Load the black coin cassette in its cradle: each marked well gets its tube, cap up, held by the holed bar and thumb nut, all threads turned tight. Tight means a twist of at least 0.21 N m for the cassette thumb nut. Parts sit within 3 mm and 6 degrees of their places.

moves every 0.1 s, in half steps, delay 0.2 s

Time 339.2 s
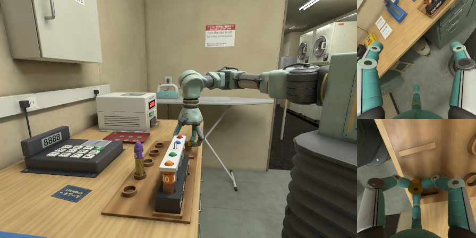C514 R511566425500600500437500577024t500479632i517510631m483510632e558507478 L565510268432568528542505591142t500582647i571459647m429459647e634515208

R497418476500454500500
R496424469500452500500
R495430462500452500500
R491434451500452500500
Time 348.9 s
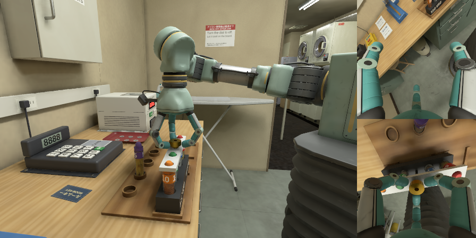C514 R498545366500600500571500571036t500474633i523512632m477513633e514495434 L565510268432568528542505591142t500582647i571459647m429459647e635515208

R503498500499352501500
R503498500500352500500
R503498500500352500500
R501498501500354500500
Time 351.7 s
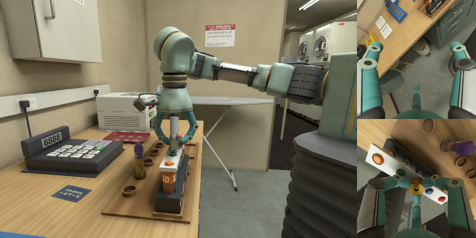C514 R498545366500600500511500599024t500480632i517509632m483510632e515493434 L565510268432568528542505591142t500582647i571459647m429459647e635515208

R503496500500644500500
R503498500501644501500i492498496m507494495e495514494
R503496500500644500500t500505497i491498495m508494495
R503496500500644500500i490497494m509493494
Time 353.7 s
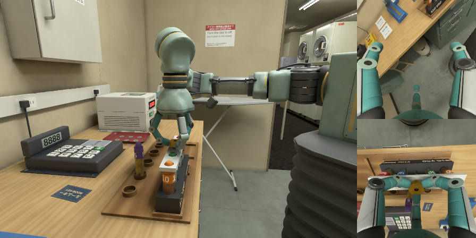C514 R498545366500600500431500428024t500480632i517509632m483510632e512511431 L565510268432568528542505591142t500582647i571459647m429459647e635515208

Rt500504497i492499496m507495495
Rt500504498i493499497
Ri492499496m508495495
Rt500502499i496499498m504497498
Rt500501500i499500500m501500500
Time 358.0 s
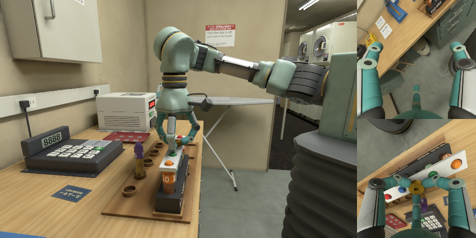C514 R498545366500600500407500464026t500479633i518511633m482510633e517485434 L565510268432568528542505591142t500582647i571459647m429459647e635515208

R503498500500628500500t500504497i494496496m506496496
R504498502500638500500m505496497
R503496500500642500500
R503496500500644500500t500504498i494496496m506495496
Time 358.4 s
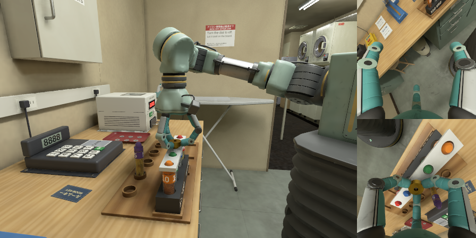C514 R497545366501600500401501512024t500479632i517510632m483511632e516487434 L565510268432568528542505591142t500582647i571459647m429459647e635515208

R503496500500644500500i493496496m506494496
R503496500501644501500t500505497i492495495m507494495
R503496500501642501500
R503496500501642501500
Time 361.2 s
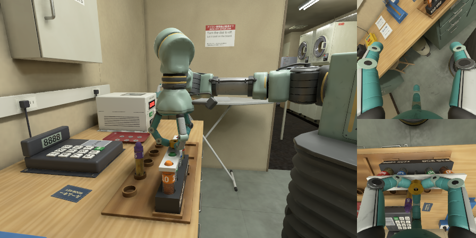C514 R497546366500600500431500428024t500479631i517510632m483510632e512512430 L565510268432568528542504591142t500582647i571459647m429459647e635515207

hold
hold
Rt500504498i495496497m505494496
R503496503500494500500t500501499i498499499m502498499
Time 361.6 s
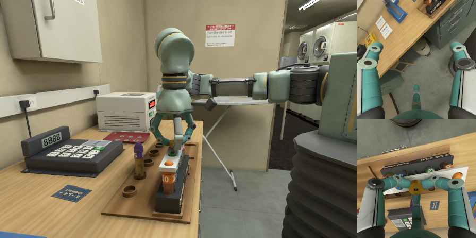C514 R497546366500600500423500436023t500479631i516510632m483509632e512512430 L565510268432568528542505591142t500582647i571459647m429459647e635515208

R503496503500480500500t500499500i501500500m500501500
R503496503500458500500t500498500i502501500m498501500
R503498503500422500500t500497500i503501500m497501500
R503498500500390500500t500496500i503501500m497502500
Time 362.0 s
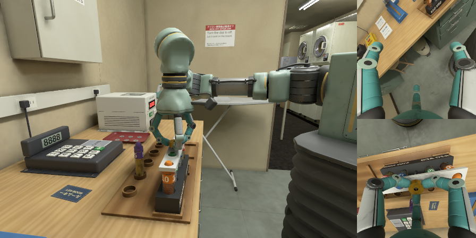C514 R497546366500600500426500432026t500478632i517511632m482510632e512512430 L566510268432568528542505591142t500582647i571459647m429459647e635515208

R503498500500366500500t500498500
R503498500500356500500t500499500i502501500m498501500
R501498501500354500500i502501500m499501500
R501496501500352500500t500499501m499501500
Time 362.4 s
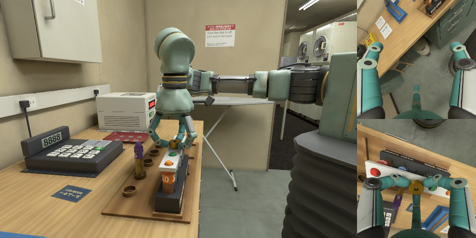C514 R498546366500600500475500403033t500475632i520512632m479512632e512509431 L566510268432568528542505591142t500582647i571459647m429459647e635515208

R501496501500352500500
R501496501500352500500
R501498501500352500500
R501498501500354500500
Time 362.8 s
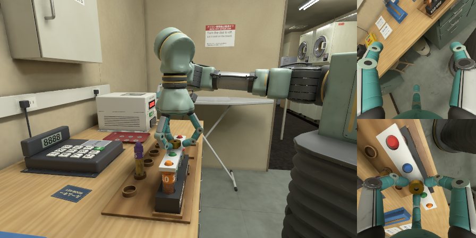C514 R498546366500600500553500415036t500474632i522513632m478513632e513504433 L566510268432568528542505591142t500582647i571459647m429459647e635515208

R503498500500354500500
R503498500500354500500
R503498500500352500500
R501498501500352500500
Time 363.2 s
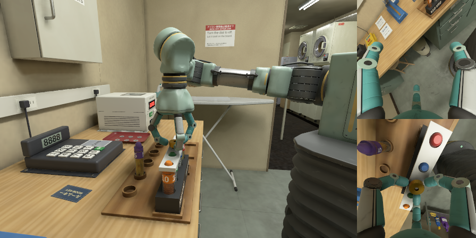C514 R498546366500600500598500479036t500474632i522513632m478513632e513500433 L565510268432568528542505591142t500582647i571459647m429459647e635515208

R501496501500352500500
R501498501500352500500
R501496501500352500500
R501498501500352500500
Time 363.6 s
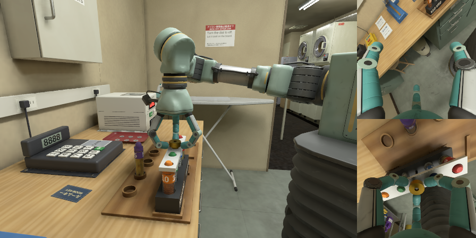C514 R498546366500600500583500556036t500474632i522513632m478513632e514496434 L565510268432568528542505591142t500582647i571459647m429459647e635515208

R503498500499352499500
R503498500500354500500
R503498500499352499500
R501496501500352500500
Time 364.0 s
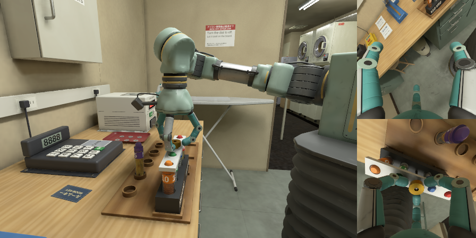C514 R498546366500600500517500598036t500474632i522513632m478513632e515493434 L566510268432568528542505591142t500582647i571459647m429459647e635515208

R501496501500352500500
R501496501500354500500
R501498501500354500500
R503498500500352500500
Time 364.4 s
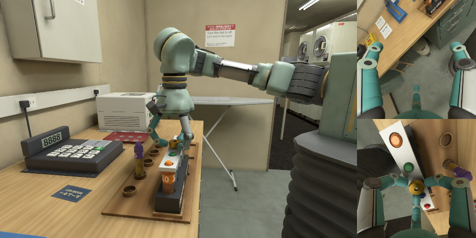C514 R498546366500600500441500581036t500474632i522513632m478513632e515490434 L565510268432568528542505591142t500582647i571459647m429459647e635515208

R501498501500352500500
R503496500500356500500t500505500i497498500m503498500
R501498501500374500500t500506500i496497500m504497500
R501498501500402500500
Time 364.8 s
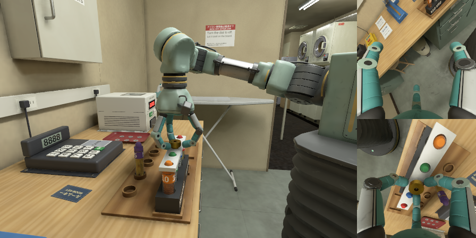C514 R498546366500600500401500514036t500474632i522513632m478513632e516487434 L565510268432568528542505591142t500582647i571459647m429459647e635515208

R501498501500442500500t500503500i496498500m504498500
R501498501500480500500t500498500i496498500m504498500
R501498501500524500500t500499499i499500499m501500499
R501498501500560500500t500502498i496497497m504498497
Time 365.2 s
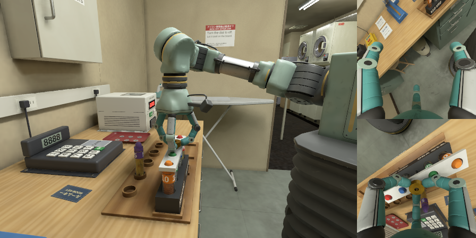C514 R498546366500600500407500463026t500479633i518511633m482510633e517486434 L566510268432568528542505591142t500582647i571459647m429459647e635515208

R503498500500594500500t500506497i492496495m508496495
R503498500500618500500t500505498i493497496m507496496
R501496501500634500500
R501496501499640501500
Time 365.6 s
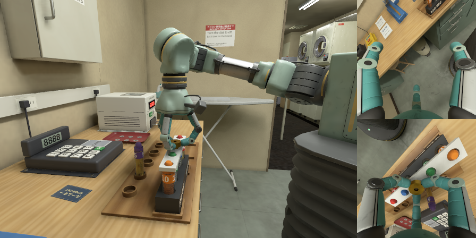C514 R498546366500600500400500494024t500479632i517509632m483510632e516486434 L565510268432568528542505591142t500582647i571459647m429459647e635515208

R501496501499644501500
R503496500499644501500t500504498i492498496m507495496
R503496500500644500500t500505497i491497495m508495495
R503496500500644500500t500506497i490497494m509494494e496510496
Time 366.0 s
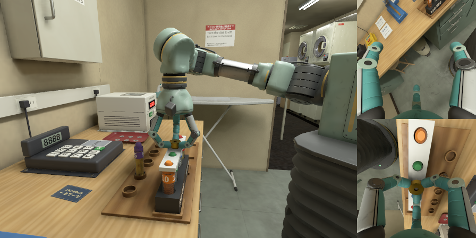C514 R497546366500600500423500564024t500479632i517509632m483510632e516489434 L565510268432568528542505591142t500582647i571459647m429459647e635515208

R503496500500644500500t500503498i493499496m506496496
R503496500500644500500
R503496500500642500500t500504498i492498496m507495496
R501496501500642500500i491497495m508494495
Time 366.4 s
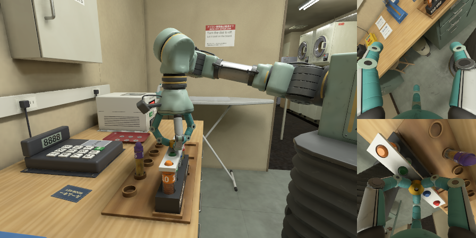C514 R497546366500600500491500600024t500480632i517509632m483510632e515491434 L565510268432568528542505591142t500582647i571459647m429459647e635515208

R503496500500642500500t500505497i490497494m509494494
R503496500500644500500t500504498i491498496m507495496
R503496500500644500500t500503498i493499496m506496496
R503496500500644500500m506495496
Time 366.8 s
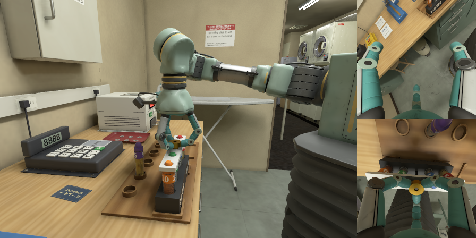C514 R497546366500600500563500578024t500480632i517509632m483510632e515494434 L565510268432568528542505591142t500582647i571459647m429459647e635515208

R503496500501644501500
R503496500501644501500t500504498i491498495m507495495
R503496500500642500500t500505498i491497495m508494495
R503496500500642500500t500506497i490497494m509494494
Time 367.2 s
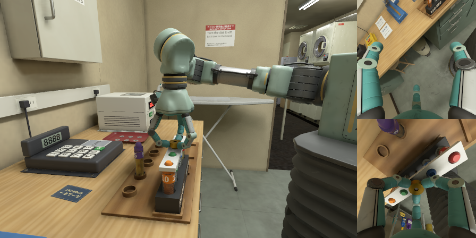C514 R498546366500600500599500510024t500479632i517509632m483510632e514497434 L565510268432568528542505591142t500582647i571459647m429459647e635515208

R503496500500642500500
R501496499500644500500t500505497
R501496499500644500500
R500496500500644500500
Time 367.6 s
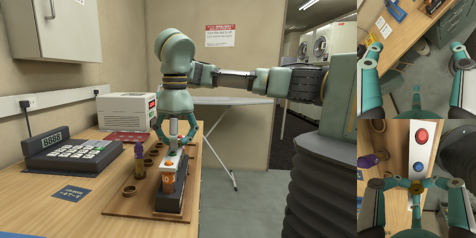C514 R498546366500600500578500438024t500480632i517509632m483510632e513501433 L565510268432568528542505591142t500582647i571459647m429459647e635515208

R500496500500644500500
R501496501500644500500
R503496500500642500500
R501496501500640500500
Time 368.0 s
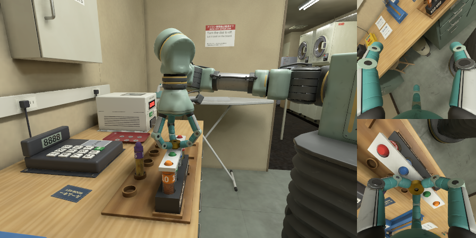C514 R498546366500600500511500401024t500480632i517509632m483510632e513505432 L566510268432568528542505591142t500582647i571459647m429459647e635515208

R501496501500628500500
R501496501500608500500
R501496501500572500500t500503499i493499497m506496497
hold
